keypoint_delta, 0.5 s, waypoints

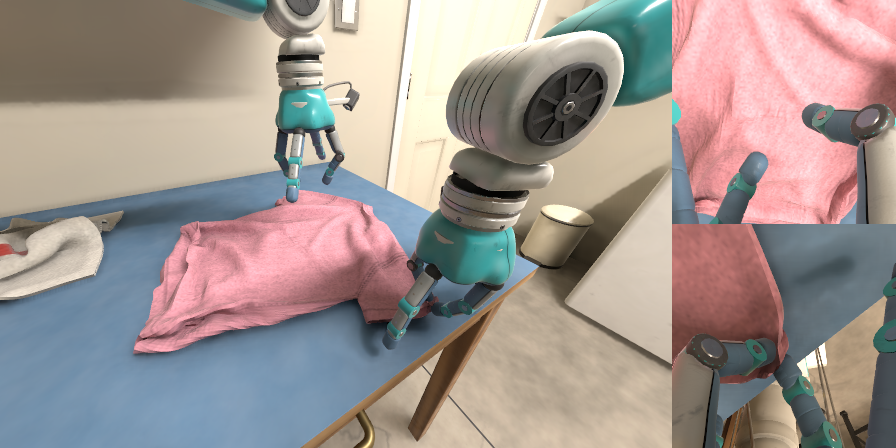R 122 224 174, 0 100 0, 52 0 -86, 0, tips 0 -15 121, 83 0 119, 0 -2 122, -76 0 122. L -41 129 357, 4 100 3, 99 -3 -15, 36, tips 0 25 123, 92 0 112, 0 -25 123, -96 0 108. Base. Head 3 32. Camera 254, 0 53 85, 100 0 0

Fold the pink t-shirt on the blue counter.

R510500494501500500499500500t500522485i502500498m500469468r500500500 L488500498505500501495500499t500500501i504500497m500499500r500500500 B500497529 E499500
